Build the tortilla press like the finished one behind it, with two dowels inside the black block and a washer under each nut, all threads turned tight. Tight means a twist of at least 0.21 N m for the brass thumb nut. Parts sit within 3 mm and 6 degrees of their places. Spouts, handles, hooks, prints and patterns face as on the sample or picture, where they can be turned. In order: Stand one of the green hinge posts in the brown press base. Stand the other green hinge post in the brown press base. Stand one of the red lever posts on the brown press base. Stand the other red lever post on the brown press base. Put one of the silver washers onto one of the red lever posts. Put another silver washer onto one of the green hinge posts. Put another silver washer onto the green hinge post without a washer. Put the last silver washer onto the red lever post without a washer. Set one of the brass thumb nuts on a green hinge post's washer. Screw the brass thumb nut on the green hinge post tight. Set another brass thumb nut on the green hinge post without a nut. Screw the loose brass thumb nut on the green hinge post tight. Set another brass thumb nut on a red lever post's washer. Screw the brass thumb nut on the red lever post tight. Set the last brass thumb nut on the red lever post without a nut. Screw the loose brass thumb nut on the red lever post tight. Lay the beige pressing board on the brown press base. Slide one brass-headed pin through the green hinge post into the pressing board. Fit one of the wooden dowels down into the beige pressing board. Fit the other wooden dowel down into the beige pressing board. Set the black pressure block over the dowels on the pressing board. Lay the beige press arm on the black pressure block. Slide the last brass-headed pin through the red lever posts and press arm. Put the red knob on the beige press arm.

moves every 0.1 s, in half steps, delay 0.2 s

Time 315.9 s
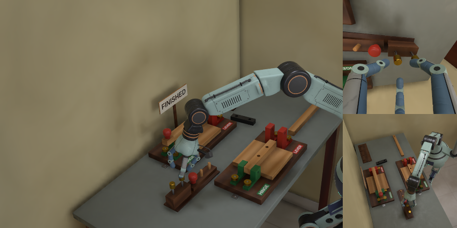C531 R486750561470595497415472455052t500466647i529517646m470517647e588674578

R500526500
R500522500
R500518500
R500510500
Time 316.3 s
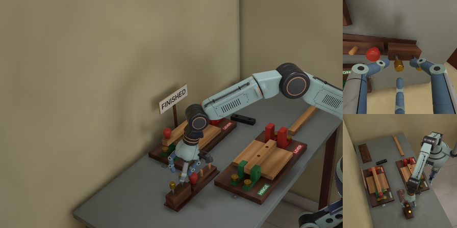C531 R486756561470595497415472454052t500466647i529517646m470517647e587675578

hold
hold
Rt500505500i497498501m504497500
hold
Rt500505500i496498500m505497500
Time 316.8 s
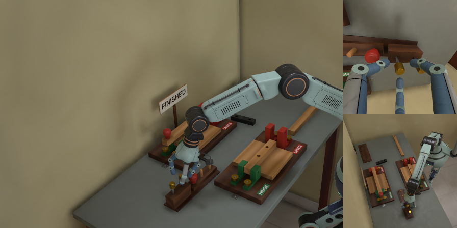C531 R486757561470595497415472454050t500467647i528516646m471517647e587676578

Rt500505500i495497500m505498500
Rt500505500i495497500m505498500
Rt500505500i496497500m505497500
Rt500505500i495497500m504497500
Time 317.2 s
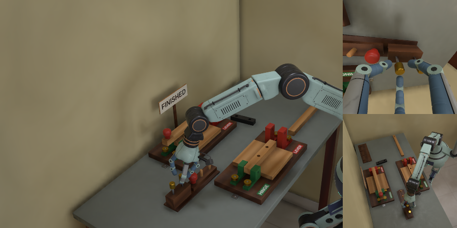C531 R486757560470595497415472454037t500474647i523513647m477513647e587676578

Rt500505500i495497500m505497500
Rt500505500i495498500m505497500
Rt500505500i495497500m505497500
Rt500505500i495497500m505497500
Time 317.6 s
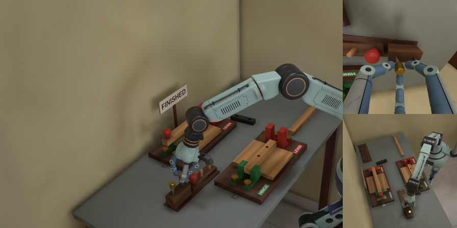C531 R486757560470595497415472454024t500480647i518510647m482510647e587676578

Rt500505500i495497500m505497500
Rt500505498i494496497m507496497
R500502500t500515492i481489488m519489488
Rt500523485i471484477m529483477
Rt500526484i469482475m531482474
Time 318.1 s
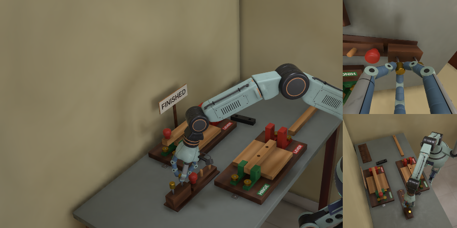C531 R486757561470595497415472454018t500483647i515508647m485508647e587676578

R500492500t500524485i470483476m531482475
R500478500
R500464500
R500456500
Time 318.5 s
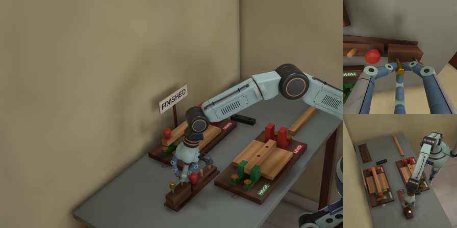C531 R486756561471596497415472454015t500485646i513508646m486508646e587675578

R500452500
R500452500
R513460499503498499500
R538474496508492498500
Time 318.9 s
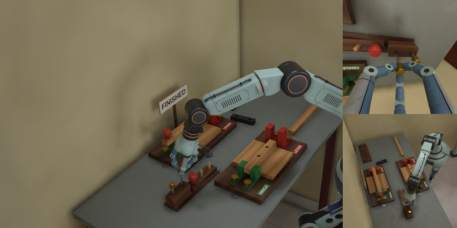C531 R486747561470595497415472454015t500485646i513508646m486508646e589673578

R566488490520480494500
R591502484534468488500
R602512482546458484500
R601514483553452484500
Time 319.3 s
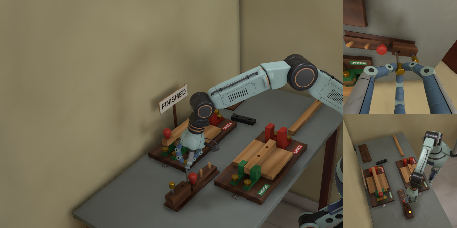C531 R497742560473596505420480443015t500485646i513508646m486508646e598663576

R598514484558448483500
R592512485558448480500
R586512484558448480500
R585514485560448481500
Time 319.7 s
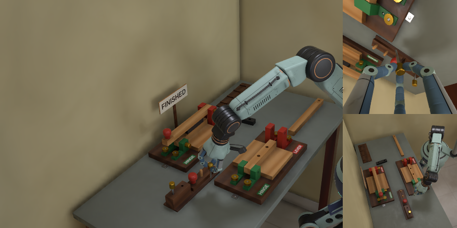C531 R519745557477591534446517417015t500485646i513508646m486508646e607656569

R585512485558448483500
R582512486557448482500
R583514489558448480500
R586514488560450481500
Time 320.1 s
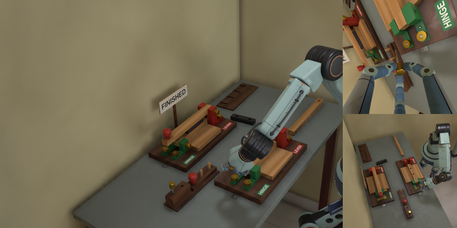C531 R537748555468573560485559420015t500485646i513508646m486508646e613654562

R587514489558450483500
R590516489557448482500
R595516489554450482500
R602516489554452482500
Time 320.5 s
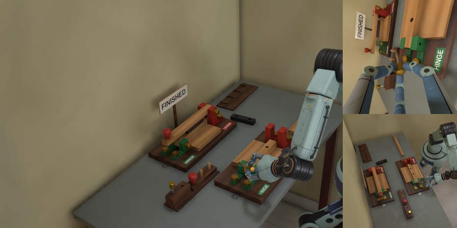C531 R556750553449549571521587455015t500485646i513508646m486508646e618654554

R601522491550458485500
R587532494539466487500
R558542502524478492500
R527552510515490495500
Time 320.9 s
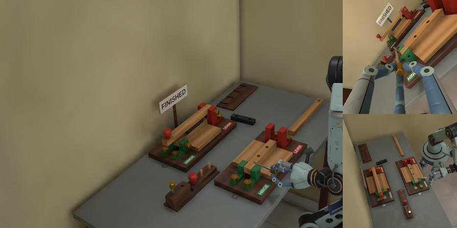C531 R577754551429529564539592502015t500485646i513508646m486508646e624657541

R504554512507496497500
R494546510
R492532509
R495514504
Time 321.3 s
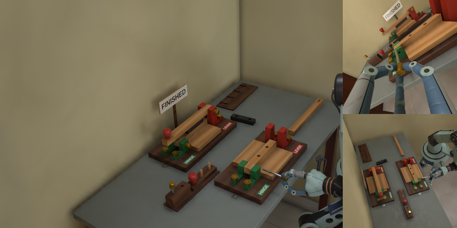C531 R582765552424524561541590515015t500485646i513508646m486508646e621666531

hold
R500502500
hold
hold
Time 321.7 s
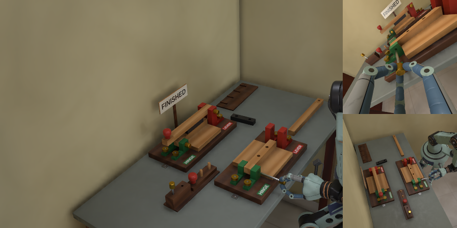C531 R581768553425525561541590514015t500485646i513508646m486508646e620668531

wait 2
R499498502
R497498505
R497498505
R496500502
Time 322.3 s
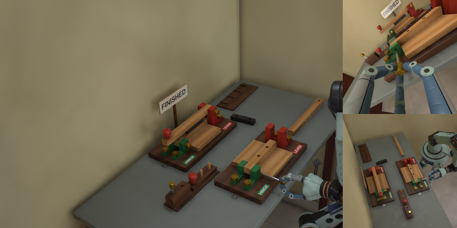C531 R581768553425525561541590514015t500485646i513508646m486508646e619668531

R494500506
R490500508
R489500510
R490500508
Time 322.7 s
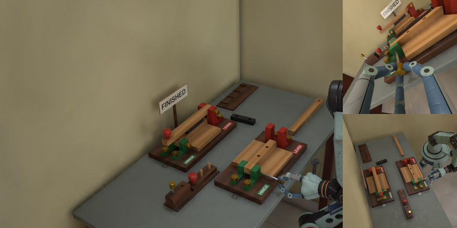C531 R579768555425525561541590514015t500485646i513508646m486508646e618668532

hold
R499498502
hold
hold
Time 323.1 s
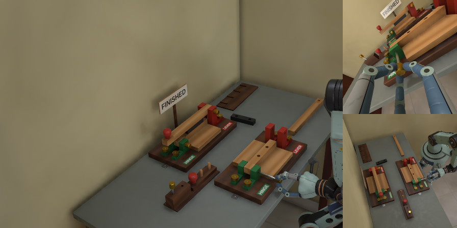C531 R578768556425525561541590514015t500485646i513508646m486508646e617668533

R491500506
R483500513
R480500516
R480500516
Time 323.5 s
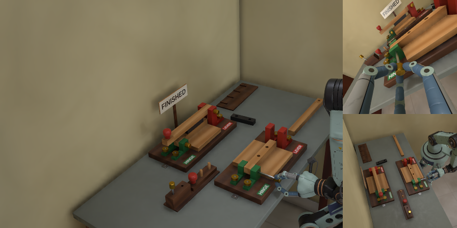C531 R576768557425525561541590514015t500485646i513508646m486508646e616668534

R481500514
R481500514
R481500514
R482500517t500523486i469484476m531482474
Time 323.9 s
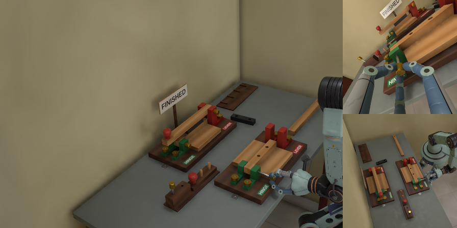C531 R572768561425525561541590514015t500485646i513508646m486508646e613667538

R482500517
R481498514
R481498514
R480500516
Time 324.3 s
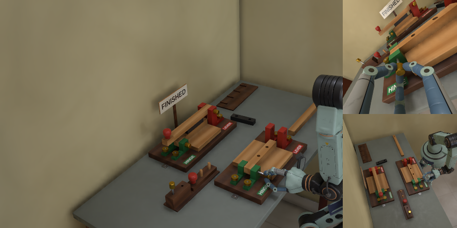C531 R567768564425525561541590514015t500485646i513508646m487508646e610667541

R481500514
R483500513
R490500508
hold
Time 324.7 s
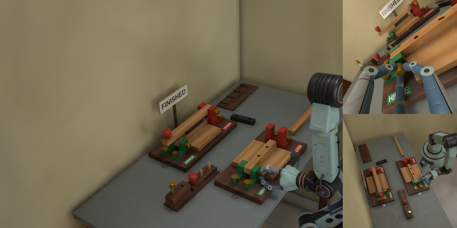C531 R563768567425525561541590514015t500485646i513508646m487508646e607667544

hold
Rt500512494i483491490m517490489
Rt500499500i499500500m501500500
Rt500498500i502501500m499501500
Rt500496500i503501500m497501500
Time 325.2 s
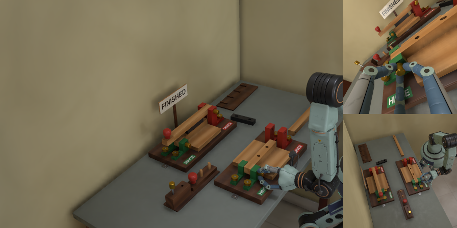C531 R563768567424525561541590514016t500485645i513509646m486508646e607667544

Rt500494500i505502499m496502499
Rt500492502i505502500m496502500
Rt500491502
Rt500491502
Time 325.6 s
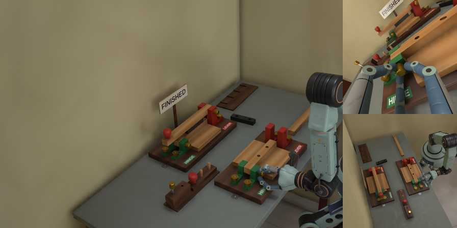C531 R563768568425525561541590514023t500482645i517511646m482510646e607667544

R501500498t500497501
R507500493t500502500
R515500488
R522500483
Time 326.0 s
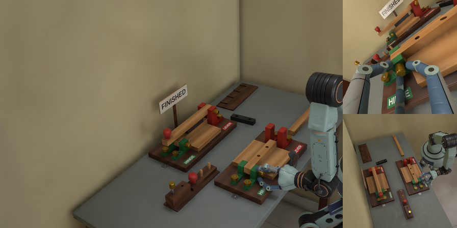C531 R563768567425525561541590514032t500474647i520512646m480511647e608667544

R528500478
R531500474
R523488482
R510464492
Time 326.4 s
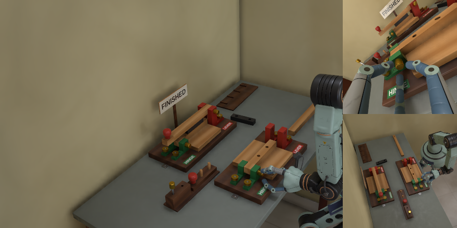C531 R569768563424525561541590514030t500477647i520512646m480511647e611667539

R492446502497504501500
R476440508494508501500
R458452514485520505500
R440472519474536512500
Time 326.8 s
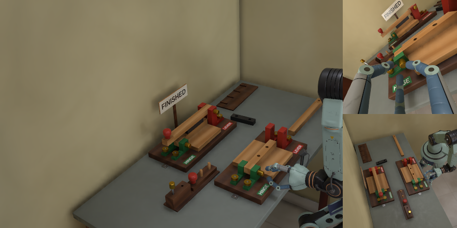C531 R569759562426525562541590512030t500477647i520512646m480511647e616658547

R429490521464550515500
R429500521458556518500
R429502521452560519500
R435504520452560519500
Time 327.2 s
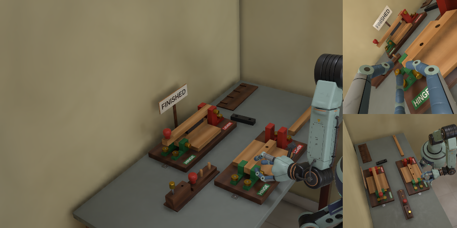C531 R556754566444535575532593480030t500477647i520512646m480511647e613657555

R440502519453560518500
R442502520453560518500
R444502521454560520500
R444502521452562519500
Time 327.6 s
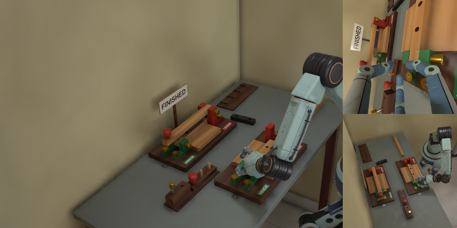C531 R543755571475558577500580440030t500477646i520512646m480511647e606659562

R446502522453560518500
R444502524452560519500
R443502523452560519500
R442502525452562519500
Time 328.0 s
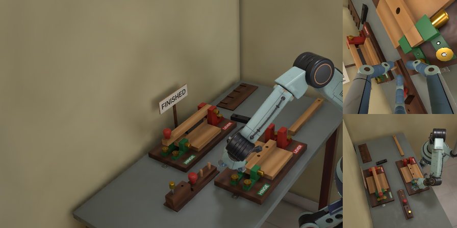C531 R531757575498581558458552426030t500477646i520512646m480511647e600662570

R439506525455560519500
R434506529453560518500
R434508529458554518500
R439510525467544515500
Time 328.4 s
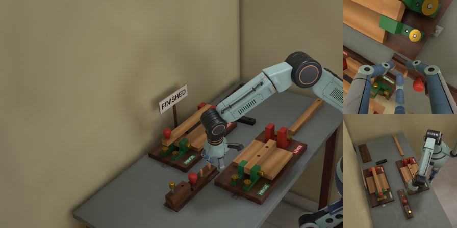C531 R518758579505597524420518443030t500477646i520512646m480511647e593667581

R453518518477530509500
R472528511487514506500
R487526506493506503500
R497516501
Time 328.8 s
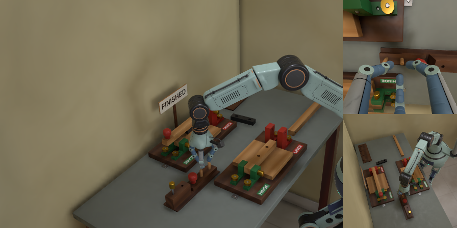C531 R506761583500600501406500466030t500477646i520512646m480511647e588673587

R500506500
hold
hold
hold
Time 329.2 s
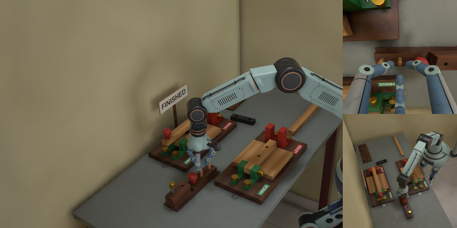C531 R505764584499600499405499468030t500477646i520512646m480511647e587674587

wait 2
R500512500
R501524498500498500500
R501526498
R500526500
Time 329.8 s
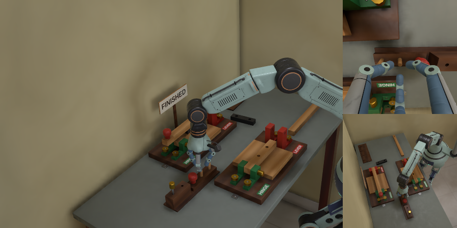C531 R505766584499600499406499467030t500477646i520512646m480511647e587675587

R500522500
R500516500
R500508500
hold
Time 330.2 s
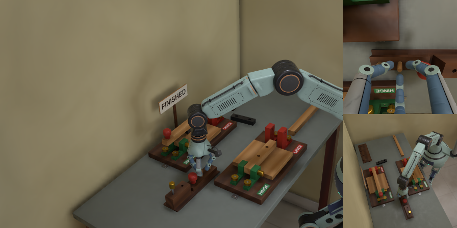C531 R505771584499600499406499467030t500477646i520512646m480511647e586677587

hold
R500500500
hold
Rt500505500i496497500m504498500
hold
Rt500505500i496497500m504497500
Rt500505500i496498500m504497500
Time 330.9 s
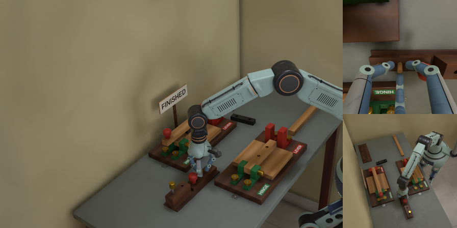C531 R505771584499600499406499467024t500480647i518510647m482510647e586677587

Rt500505500i496498500m504497500
Rt500505500i495498500m505498500
Rt500505500i495498500m505498500
Rt500505500i495497500m505498500
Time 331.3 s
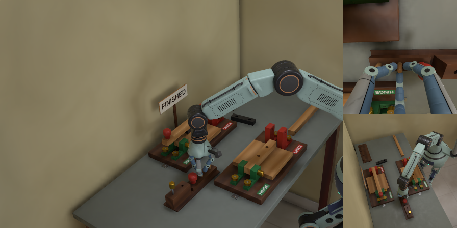C531 R505771584499600499406499467013t500486647i513508647m487507647e586677587

Rt500505500i495497500m505497500
Rt500503498i495497497m505497497
Rt500507495i490494493m510494493
Rt500510493i486492490m515491490
